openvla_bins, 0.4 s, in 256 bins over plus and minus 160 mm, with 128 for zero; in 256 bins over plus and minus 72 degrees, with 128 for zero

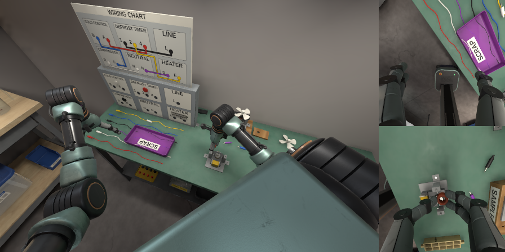R 126 98 749, 0 59 81, 44 -73 52, 14, tips 0 -17 145, 12 14 146, -12 14 146. L -389 57 644, 0 62 79, 86 -40 31, 126, tips 0 75 145, 12 -74 147, -12 -74 147. Base. Camera 1621, 0 -62 -79

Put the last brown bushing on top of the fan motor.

146 138 115 129 123 121 0 128 128 128 128 128 128 128 128 128 128 128 128 128 128 128 255 128 128 128 128 128 128 128 128 128 128 128 128
